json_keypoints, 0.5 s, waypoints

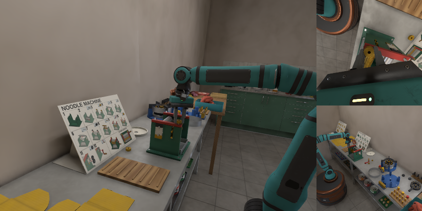R 480 -85 199, 1 0 -100, 88 47 1, 27. Base. Camera 333 782 455, 28 -94 -21, -95 -31 8
{"arm": {"points": [478.6, -84.8, 318.7, 459.1, -95.7, 198.5, 500.5, -73.5, 198.9]}, "base": [0.0, 0.0, 0.000]}

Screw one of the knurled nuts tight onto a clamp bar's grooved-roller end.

{"arm": {"points": [477.7, -83.5, 316.6, 470.9, -77.4, 196.5, 485.2, -91.4, 196.6]}, "base": [0.0, 0.1, 0.000]}
